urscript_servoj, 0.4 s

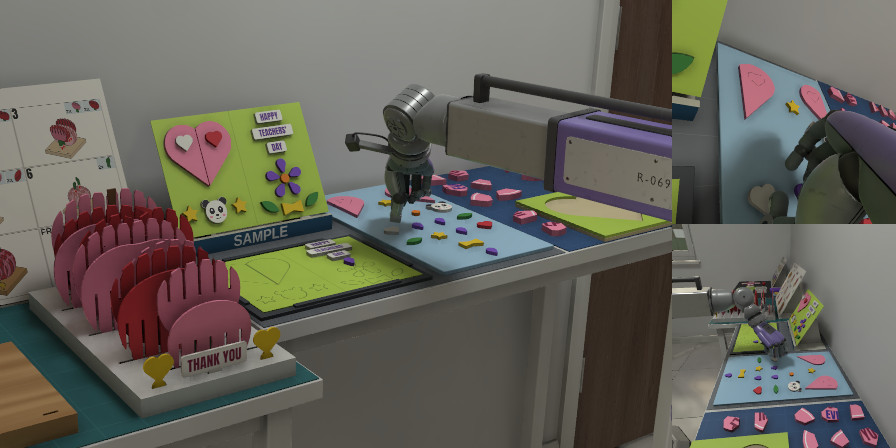R joints 9 89 158 -28 -64 53, 757 -181 22, 0 1 -100, 57 -82 0, 8, tips 18 28 104, 18 68 105, 6 35 85, -8 31 78, -18 32 70. Torso joints 546. Base. Camera -221 1232 601, 58 -75 -33, -78 -62 2
servoj([0.1577, 1.5508, 0.158, -0.4955, -1.1220, 0.9308])
rq_move(232)
set_thumb([0.018, 0.028, 0.104])
set_index([0.018, 0.068, 0.105])
set_middle([0.006, 0.035, 0.085])
set_ring([-0.008, 0.031, 0.078])
set_little([-0.018, 0.032, 0.070])
set_torso([0.546])
set_base([0.000, 0.000, 0.0000])

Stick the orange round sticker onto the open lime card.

servoj([0.2253, 1.5417, 0.218, -0.5907, -1.2616, 1.1817])
rq_move(233)
set_thumb([0.018, 0.029, 0.104])
set_index([0.017, 0.067, 0.105])
set_middle([0.006, 0.037, 0.087])
set_ring([-0.008, 0.031, 0.077])
set_little([-0.018, 0.033, 0.070])
